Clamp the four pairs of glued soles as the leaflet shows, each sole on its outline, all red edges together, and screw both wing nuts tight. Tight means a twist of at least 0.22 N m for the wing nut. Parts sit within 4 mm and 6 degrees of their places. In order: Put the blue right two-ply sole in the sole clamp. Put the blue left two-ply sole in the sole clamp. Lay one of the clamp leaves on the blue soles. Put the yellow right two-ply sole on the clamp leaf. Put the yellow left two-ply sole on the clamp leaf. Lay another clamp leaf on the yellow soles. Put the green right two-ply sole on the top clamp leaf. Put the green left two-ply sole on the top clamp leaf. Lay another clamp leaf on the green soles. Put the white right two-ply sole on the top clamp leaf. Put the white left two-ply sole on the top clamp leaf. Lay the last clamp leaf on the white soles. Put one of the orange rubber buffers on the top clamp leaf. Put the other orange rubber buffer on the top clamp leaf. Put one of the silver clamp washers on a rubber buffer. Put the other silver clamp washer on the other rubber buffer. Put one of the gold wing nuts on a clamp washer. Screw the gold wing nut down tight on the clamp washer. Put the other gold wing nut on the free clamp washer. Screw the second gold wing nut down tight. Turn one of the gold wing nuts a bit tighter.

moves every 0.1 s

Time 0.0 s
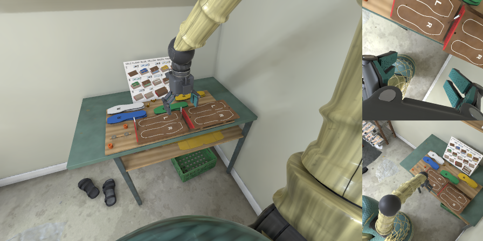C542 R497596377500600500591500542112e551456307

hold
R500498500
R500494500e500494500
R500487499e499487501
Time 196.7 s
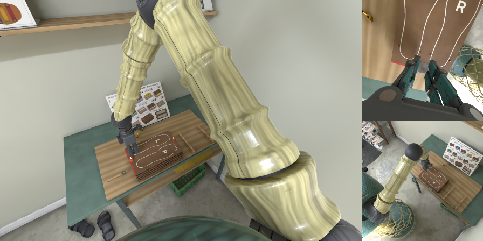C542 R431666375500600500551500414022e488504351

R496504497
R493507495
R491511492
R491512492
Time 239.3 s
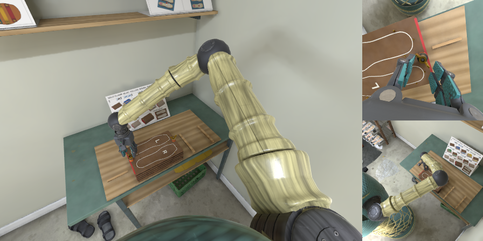C542 R425671374499600500400499507046e525546382

R493500460e483495496
R486500473e481498496
R479500487e479503496
R475500499e480507497
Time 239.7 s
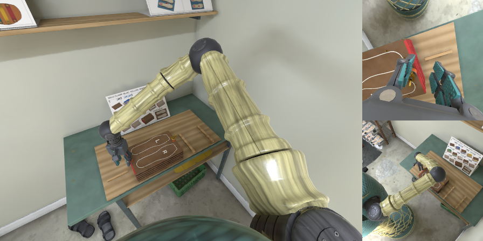C542 R420671362500600500400500507046e517545381

R476500508e484508498
R484500522e495509501
R493500535e504509503
R501500542e512509505
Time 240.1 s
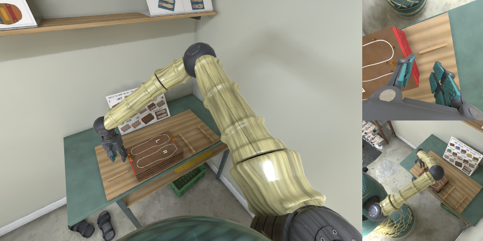C542 R413671371500600500400500507046e514548381

R507500540
R514500526
R521499512
R524500500e521495503
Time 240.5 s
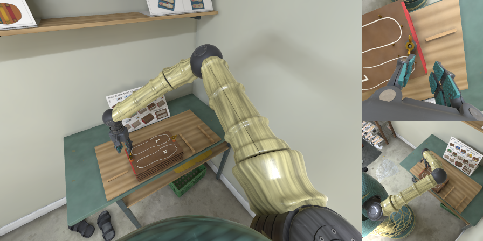C542 R419671382500600500400500507045e521549382

R524500492e519495502
R516500478e509493500
R507500467e499492498
R501499475500500499500
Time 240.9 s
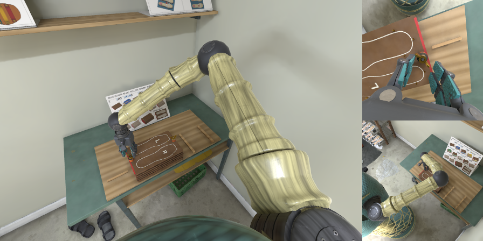C542 R425671374499600500400499507046e525546382

hold
R500500499
R500501500
hold
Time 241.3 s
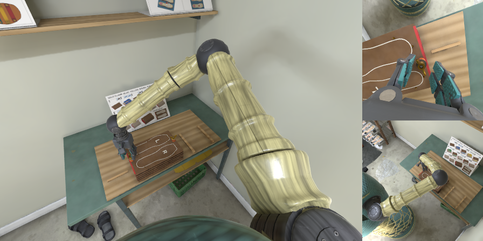C542 R425671372500600500400500507046e524546382

hold
R498499499
hold
R499500500
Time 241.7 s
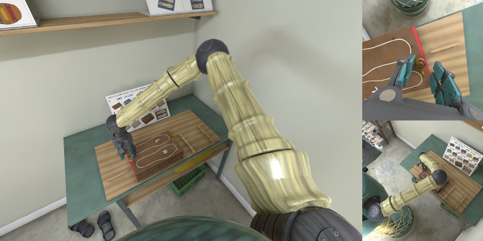C542 R425671372500600500400500507046e524546382

hold
hold
R497500482
R493500468e486497497
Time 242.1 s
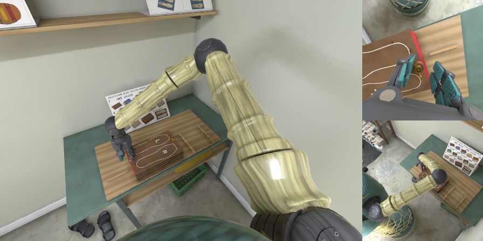C542 R424671366500600500400500507046e522545381

R485500472e483500497
R479500486
R477500499
R477500509
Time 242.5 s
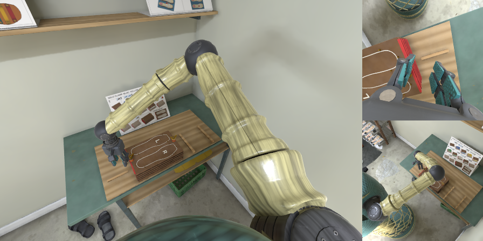C542 R415671363500600500400500507046e514546380

R484500522e495509501
R493500534e506511504
R501500541e512509505
R507500539e514508505
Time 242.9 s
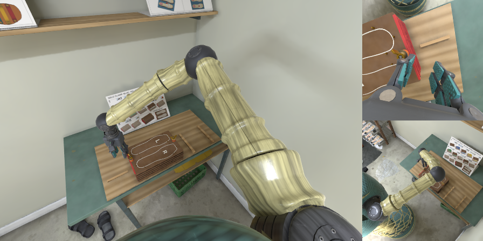C542 R413671377500600499400500507046e515550381

R514499527
R521500512
R524500500
R524500491
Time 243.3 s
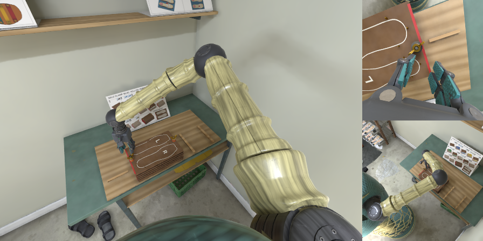C542 R422671381500600500400500507045e523549383

R516500477e509493500
R508500467e502494499
R504500475
R503499490500503499469
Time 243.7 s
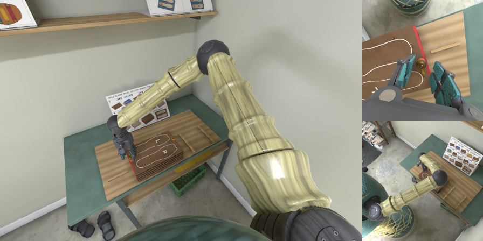C542 R426671372500600500400500508046e525546383

R502499499500519500500
R501501500499536500500e496495498
R498500500499544500500e495496498
R498500500500545500500
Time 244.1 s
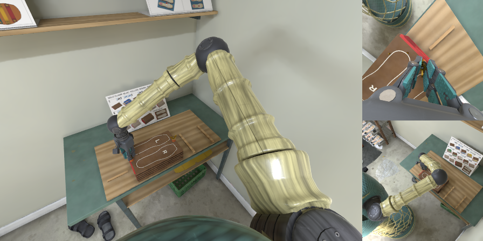C542 R426671371500600500418500557015e524544382

R499500500500545500500e494492497
R499500500500544500500
R499500500500538500500e494493497
R499500500500532500500
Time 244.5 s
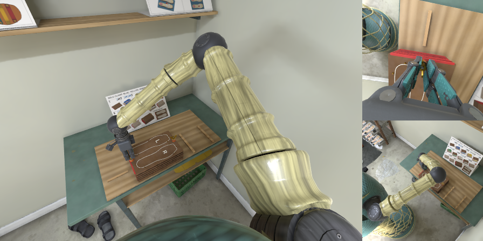C542 R426672371500600500466500594016e521540380

R500500500500529500500e495494497
R500499500500529500500
R500499500500529499500e495495497
R500500500500528499500
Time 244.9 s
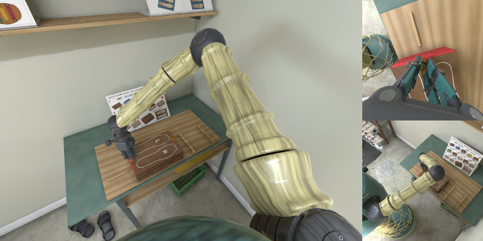C542 R426671372500600500509500600016e519537379

R500500499500528500500
R500500500500529500500e495493497
R500500499500529500500
R500500499500528500500
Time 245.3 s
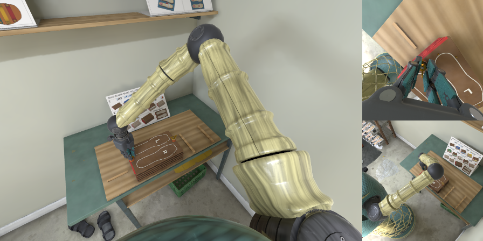C542 R426672372500600500550500587016e516534377

R499500499500528500500e494493496
R499500499500528500500
R500500499500528500500
R499499499499529500500e492493495
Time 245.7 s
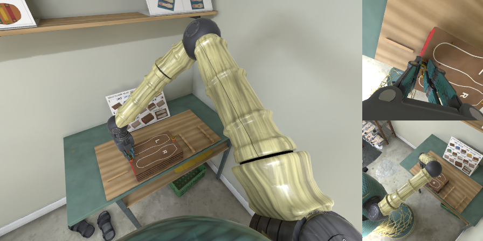C542 R426672372500600501581500558016e513530375

R499499498499529500500e494494496
R499499498500528500500
R499499498500528500500e491491494
R499499498500529500500
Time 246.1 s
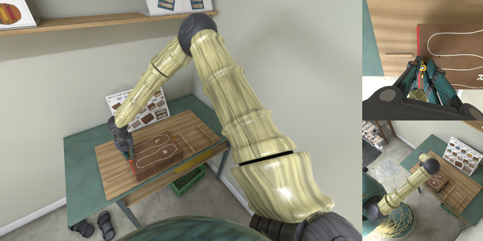C542 R426672372500600501598500519016e509527373

R499499499500529500500e492492494
R499499499499529500500
R498499499499528500500
R498499499500528500500
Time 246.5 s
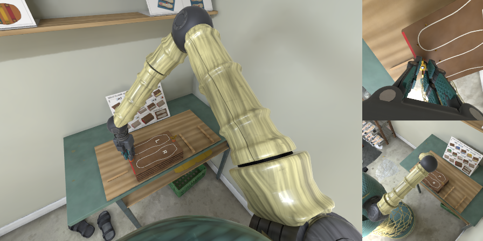C542 R426672371500600500597500476016e505523370

R498499499500529500500e488490491
R498499499500529500500
R499500500500529500500e489491491
R499500500500529500500
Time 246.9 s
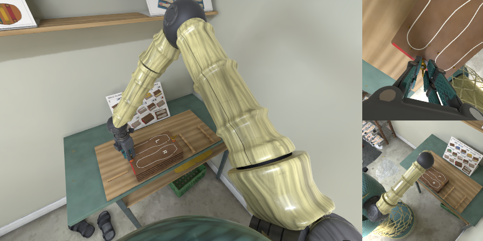C542 R426672371500600500578500437016e499519366

R499500500500529500500
R499500500500529500500e487490489
R500500501501529500500
R500500500500495500500
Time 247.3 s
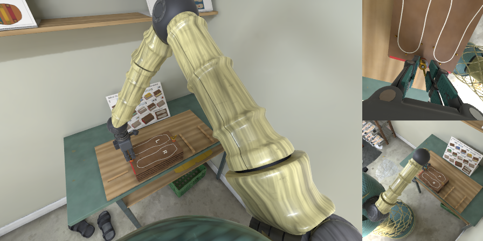C542 R426672371500600500552500414025e493515361

hold
hold
hold
hold
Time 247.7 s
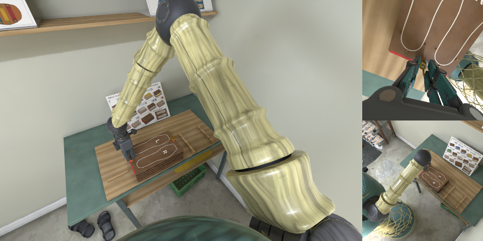C542 R426672371500600500564499423019e495516363

R501495501500495500510
R501489501500488500500e514498505
R502482501500486500500e519494505
R503479502500485500512e520493504
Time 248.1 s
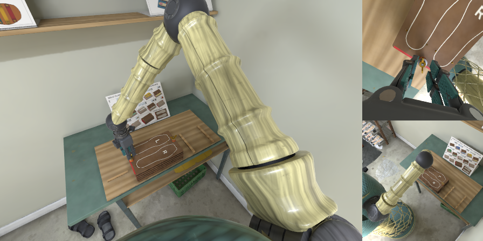C542 R427666372500600500576499435033e500515364

R511482507501478500500e528496508
R519489512500470501500
R528495518500461501500
R534498521500454500500e550515520
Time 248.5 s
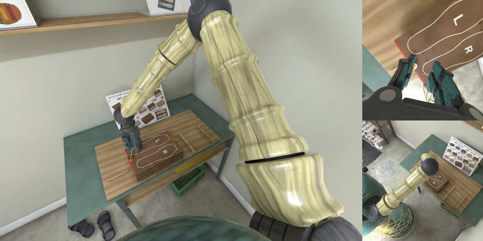C542 R436662378500600500598500481042e516515369

R534499521500451500500e553519520
R534500521500452500500e551518516
R533500521500453500500e547516512
R532500520501453500500e545516509
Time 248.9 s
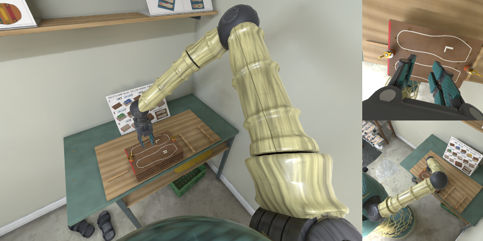C542 R451661387499600500586501551042e539523376

R532500519501454500500e543515507
R531500519500455500500e541515505
R530499519500456500500e539512502
R530500519501457500500e537514501
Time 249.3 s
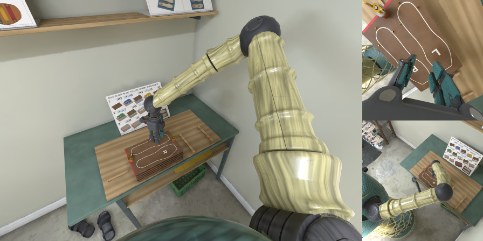C542 R465661395499600500534501594042e557529378

R531499519501456500500e537512499
R531499519500456500500e535512498
R530499519501456499500e534512497
R529500518501457500500e533511496
